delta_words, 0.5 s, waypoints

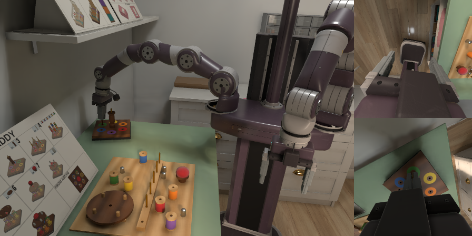R -349 525 1168, -12 99 4, 35 0 94, 5. L 298 422 558, 0 100 0, -93 0 36, 94. Base. Camera 1377, 2 41 91, 100 -4 0

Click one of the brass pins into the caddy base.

R right 1 down 14 tipaway 0 close 5 L right 0 B500500500
